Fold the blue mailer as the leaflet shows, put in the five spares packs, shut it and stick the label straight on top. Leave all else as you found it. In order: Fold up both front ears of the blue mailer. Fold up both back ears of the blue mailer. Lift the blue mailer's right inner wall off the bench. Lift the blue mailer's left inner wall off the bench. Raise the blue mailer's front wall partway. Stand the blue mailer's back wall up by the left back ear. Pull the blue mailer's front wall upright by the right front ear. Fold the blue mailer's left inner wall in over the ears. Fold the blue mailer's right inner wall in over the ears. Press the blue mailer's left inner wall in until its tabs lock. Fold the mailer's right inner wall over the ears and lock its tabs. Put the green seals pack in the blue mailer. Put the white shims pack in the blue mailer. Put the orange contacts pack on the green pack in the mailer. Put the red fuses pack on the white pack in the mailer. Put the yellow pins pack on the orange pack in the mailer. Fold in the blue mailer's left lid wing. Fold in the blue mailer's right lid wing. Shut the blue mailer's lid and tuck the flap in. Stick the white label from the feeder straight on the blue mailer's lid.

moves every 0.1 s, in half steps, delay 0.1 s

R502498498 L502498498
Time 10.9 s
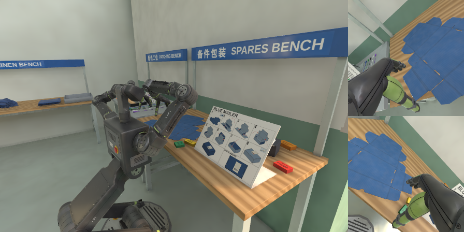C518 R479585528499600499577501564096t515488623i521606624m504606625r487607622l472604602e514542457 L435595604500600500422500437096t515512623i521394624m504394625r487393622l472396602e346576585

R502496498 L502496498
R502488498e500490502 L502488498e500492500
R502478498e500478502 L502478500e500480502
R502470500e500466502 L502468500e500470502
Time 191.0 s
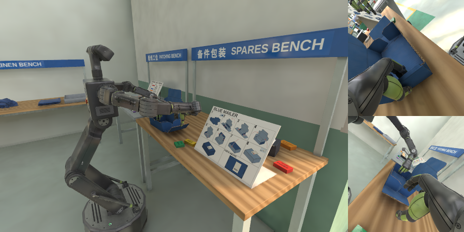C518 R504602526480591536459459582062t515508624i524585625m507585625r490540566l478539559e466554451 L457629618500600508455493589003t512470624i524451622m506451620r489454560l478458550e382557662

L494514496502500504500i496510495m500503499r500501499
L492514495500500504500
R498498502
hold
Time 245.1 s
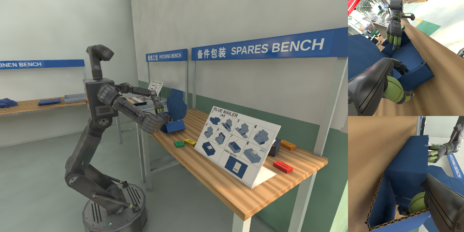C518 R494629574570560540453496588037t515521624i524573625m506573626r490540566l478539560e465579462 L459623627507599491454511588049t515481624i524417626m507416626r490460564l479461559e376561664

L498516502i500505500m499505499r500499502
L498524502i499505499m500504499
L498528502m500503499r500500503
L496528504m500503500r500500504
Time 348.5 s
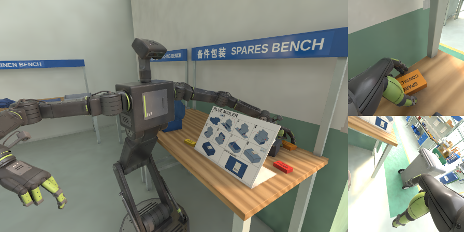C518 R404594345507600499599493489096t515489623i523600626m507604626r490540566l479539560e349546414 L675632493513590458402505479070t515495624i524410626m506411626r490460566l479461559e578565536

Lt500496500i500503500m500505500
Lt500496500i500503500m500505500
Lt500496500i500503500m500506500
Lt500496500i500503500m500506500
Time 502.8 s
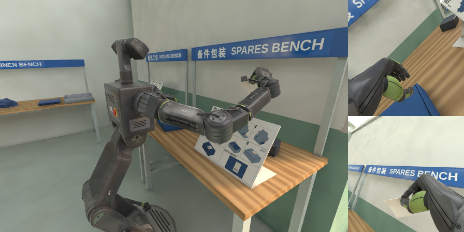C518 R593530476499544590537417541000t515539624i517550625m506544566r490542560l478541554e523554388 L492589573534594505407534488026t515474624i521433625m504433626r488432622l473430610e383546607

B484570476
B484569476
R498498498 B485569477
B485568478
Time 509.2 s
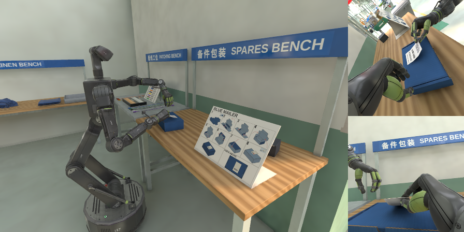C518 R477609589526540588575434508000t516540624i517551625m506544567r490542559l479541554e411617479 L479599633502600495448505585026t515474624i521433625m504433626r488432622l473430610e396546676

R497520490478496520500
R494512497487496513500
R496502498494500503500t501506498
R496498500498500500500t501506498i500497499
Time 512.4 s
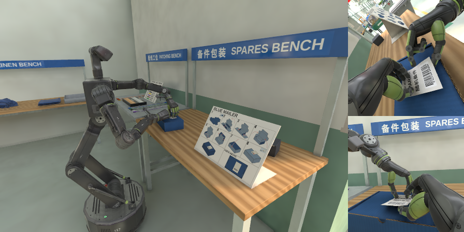C518 R479610588520552583581443516023t515518624i515568626m506544572r490541563l479539557e426607472 L491614599502600496446505584025t516473625i521433625m504433626r488432622l473430610e415552657

R502492500m500500502r500500502 Lt497501500
R502496500t501499500l500500502
Rt501501500
Rt500503501r500499501 Lt497501500
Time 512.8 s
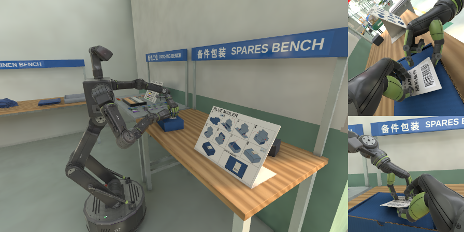C518 R479610588520552583581443516025t516516623i515568626m506544574r490541565l478539559e427607472 L491614599502600496446505584025t515473624i521433625m504433626r488432622l473430610e415552657

Rt500504501
Rt500504501r500499501
Rt500504500
hold
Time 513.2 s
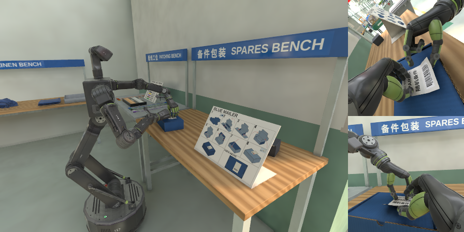C518 R479610588520552583581443516020t516520624i515568626m506544574r490540566l478539560e427606472 L491614599502600496446505584025t515473624i521433625m504433626r488432622l473430610e415552657

Rt499503500
hold
R500500502
hold
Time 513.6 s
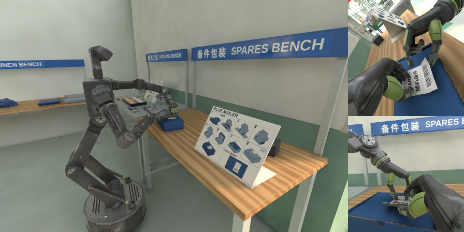C518 R480610588520552583581443516018t515523624i515568626m506544574r490540566l478539560e427607472 L491614599502600496446505584025t515473624i521433625m504433626r488432622l473430610e415552657

Lt497502501
hold
hold
R490500495
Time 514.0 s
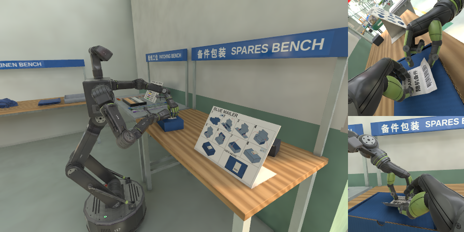C518 R480610588520552583581443516017t515523624i515568626m506544574r490540566l478539560e427607472 L491614598503600496446505584025t515473624i521433625m504433626r488432622l473430610e415552657

R483502491t499499500
R479500488 Lt496502500
R479496486
R483494489t503499500
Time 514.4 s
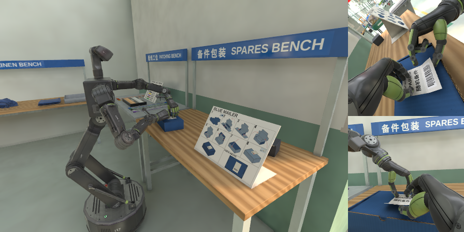C518 R477611586521552583581443515018t512523625i515568626m506544574r490540566l478539560e423608471 L491614599502600496446505584024t517472624i521433625m504433626r488432622l473430610e415552657

hold
Lt494504501
Rt504498500 Lt494504501
Lt494505501
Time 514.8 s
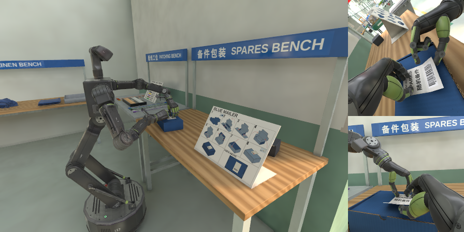C518 R476611586521552583581443515018t513523625i515568626m506544574r490540566l478539560e423608470 L491614598502600496446505584024t516472624i521433625m504433626r488432622l473430610e415552657

R496496498t505498499
Rt501502500
Rt499504500 Lt495506501
R500500502 Lt496506501
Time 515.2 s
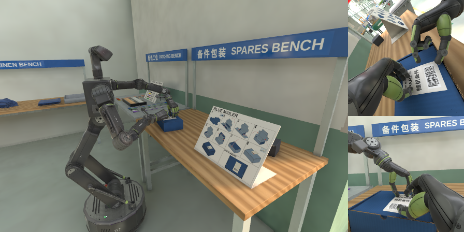C518 R475610585520551583581443516018t516523624i515568626m506544574r490540566l478539560e423607470 L491614598503600496446505584024t514472624i521433625m504433626r488432622l473430610e415552657

hold
R495488488 Lt496507501
R489470461
R493456437e502448434 L496510504
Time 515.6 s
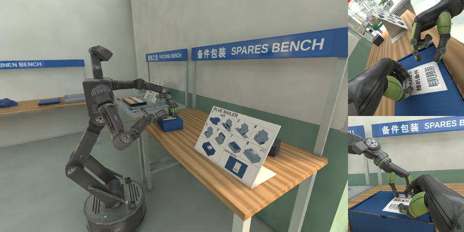C518 R475609583520552583581443516015t516525624i515568626m506544574r490540566l478539560e423607469 L491614598503600496446505584024t515472624i521433625m504433626r488432622l473430610e415552657

R508452426 L496500504
R523452422 L490488501t497508501e495486508
R529452420 L478476494e489474515
R531450420 L465476487t502500500
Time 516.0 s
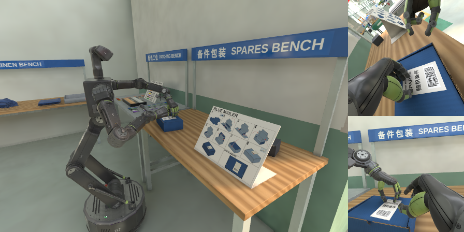C518 R479598564520552583581443515015t516525624i515568626m506544574r490540566l478539560e422589450 L490612598502600496447505584031t511479625i521433625m504433626r488432622l473430610e414549659

R531452420 L455492486t503495500
R528460432 L461504489t503495500
R520474456 L478514494t502496499
R510486479500500498500 L492520499
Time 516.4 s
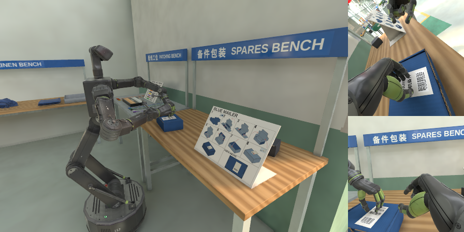C518 R485590550520552583581443516015t516525624i515568626m506544574r490540566l478539560e419577441 L482612595503600496447505584027t514475625i521433625m504433626r488432622l473430610e411547662

L498520502
L498514502
R498498502
L494500499
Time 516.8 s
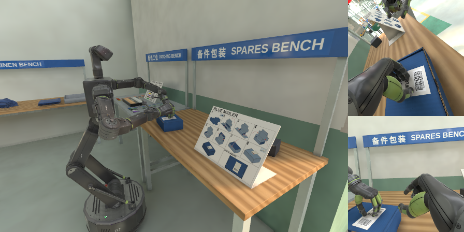C518 R486589549521551583580443516015t516525624i515568626m506544574r490540566l478539560e418576441 L482614595503600496447505584026t515474624i521433625m504433626r488432622l473430610e411549662

L490480497t500500501
Re502500500 L477472492e491474511
L459480486e487474515
L457502486e489484511
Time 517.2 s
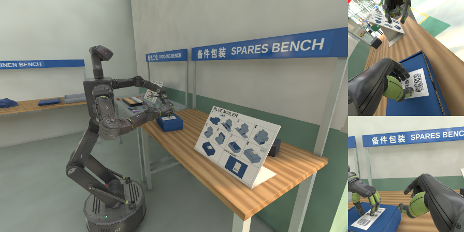C518 R486589549520551583581443516015t516525624i515568626m506544574r490540566l478539560e419577440 L479611594503600496447505584026t515474625i521433625m504433626r488432622l473430610e410546663

L474514494
L492520499
L498522502
L498518500
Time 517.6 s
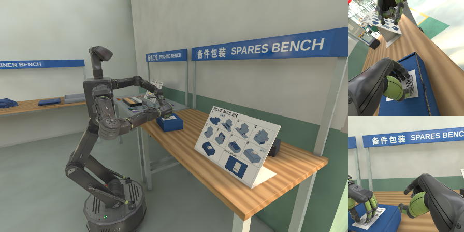C518 R486589549521551583580443516015t516525624i515568626m506544574r490540566l478539560e419576440 L475614592503600496447505584026t515474625i521433625m504433626r488432622l473430610e409545664

hold
hold
L496514502t500499500
hold
R500496498t500488500i500512500 L496500502t500512500i500488500m500488500r500489500l500488500
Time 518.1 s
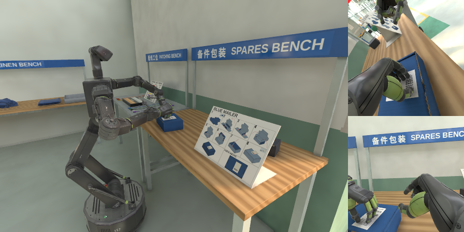C518 R486589549521551583580443516015t516525624i515568626m506544574r490540566l478539560e419577440 L475614592503600496447505584026t515474625i521433625m504433626r488432622l473430610e409545664

R501494492 L496474502t500516499i500487500m500487500
R501494488 L492450517t500518499i500489500r500489500l500489499
R501492486 L482440545498500498500t500506500
R501490486 L474446568t500499501e450478544
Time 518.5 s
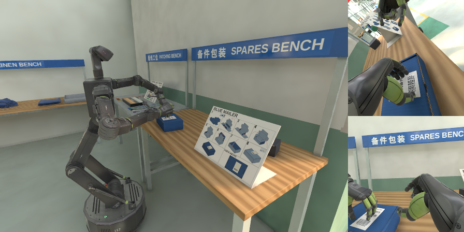C518 R487589547520551583581443515032t515514624i515580626m506544574r490540566l478539560e418575439 L475608595502600496447505584054t515490624i521421625m504420626r488420622l472418609e405542668

R499492488 L473450582
R501494488 L472452588
R505494486 L472454590t500499500
R503494488 L472454588e445492533
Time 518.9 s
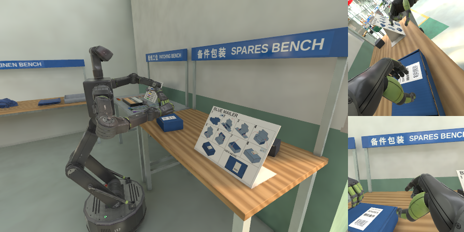C518 R488588545521551583581443515033t515514624i515580626m506544574r490540566l478539560e417574438 L470599610503600496447506584052t515487625i521420625m504420626r488419622l472417609e396540675

R501494490 L473454586e445492529
L478462570e458492521
R498498498 L486478541
L495492516
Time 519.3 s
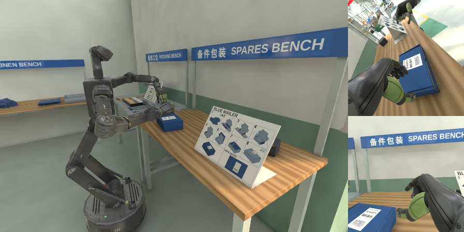C518 R488587543521552583581443516033t515514624i515580626m506544574r490540566l478539560e415573437 L464589629503600495447506584052t515487625i521420625m504420626r488419622l472417609e383538682

L498498502
hold
hold
R496496500
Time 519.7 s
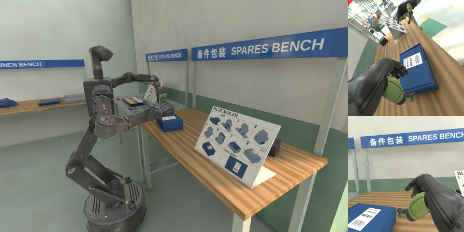C518 R489587542521551583581443515033t515514624i515580626m506544574r490540566l478539560e415573437 L464589629503600496447505584052t515487625i521420625m504420626r488419622l472417609e383538682

hold
hold
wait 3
R496498500
hold
